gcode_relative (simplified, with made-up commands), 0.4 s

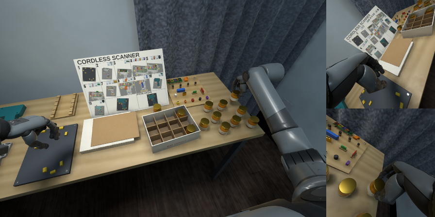R 613 -536 87, 0 -1 -100, 98 -19 0, 19, tips 14 22 123, 26 71 124, 6 44 69, -13 40 61. L 466 305 164, -2 1 -100, -87 50 2, 20, tips 16 -29 123, 25 -65 125, 6 -65 125, -13 -40 67. Base. Camera 128 -18 611, 65 -15 -74, -22 -97 0

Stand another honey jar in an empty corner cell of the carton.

T1 G91 G1 X-4.5 Y50.7 Z61.2 A-0.2 B-0.2 C7.4 S4.0
T1 M100 (thumb) 0.5 -4.2 2.1
T1 M100 (index) -0.1 4.0 2.0
T1 M100 (middle) 0.0 0.1 -2.9
T1 M100 (ring) 0.0 0.5 -1.9
T2 G91 G1 X0.0 Y0.0 Z0.0 A0.0 B0.0 C0.0 S20.1
